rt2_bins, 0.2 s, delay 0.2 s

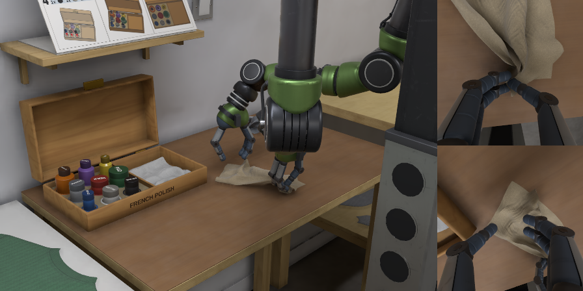R 502 -16 884, -1 -3 -100, -36 -93 3, 43, tips 0 -31 146, 12 30 147, -12 30 147. L 328 -50 845, 17 -5 -98, -12 -99 3, 0, tips 0 4 142, 12 -7 144, -12 -5 144. Base. Camera -586 964 1527, 70 -60 -39, -64 -76 1

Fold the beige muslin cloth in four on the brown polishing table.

0 125 133 126 127 128 155 172 128 128 128 128 128 128 128 127 128 128 128 128 128 128 128 255 128 128 128 128 128 128 128 128 128 128 128 128
